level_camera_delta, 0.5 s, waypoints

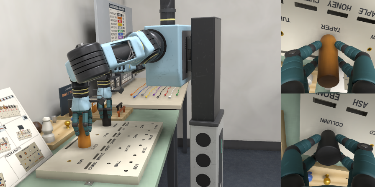R -175 359 1331, 1 100 0, 3 0 -100, 27, tips 19 -22 131, 19 22 131, -19 19 130, -19 -18 130. L -229 346 1067, 0 100 0, -2 0 -100, 24, tips 18 20 131, 19 -20 131, -19 -20 131, -19 20 131. Base. Camera 1238, -1 19 98, 100 4 0

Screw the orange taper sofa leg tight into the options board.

R501500500499389500502t500499500i500500500m500501500r500500500 L500500500500561500480t500488496i500520492m500520492r500480493 B500500500
